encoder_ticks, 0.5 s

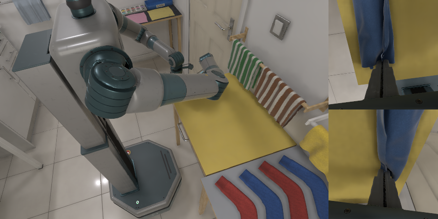R joints 59 -12 -98 54 39 -57 -94, 669 211 782, 44 15 -88, 0 99 17, 2. L joints 33 46 -72 121 45 -88 69, 390 217 780, 0 0 -100, -2 -100 0, 2. Torso joints 826. Base. Camera 132 -585 1641, 12 63 -77, 95 -30 -9
2724,1915,937,2661,2494,1396,973,2,2422,2566,1227,3430,2555,1045,2838,2,826,0,0,2048

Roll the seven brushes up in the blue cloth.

2731,1923,941,2682,2496,1386,978,0,2428,2566,1231,3440,2562,1034,2844,0,826,0,0,2048
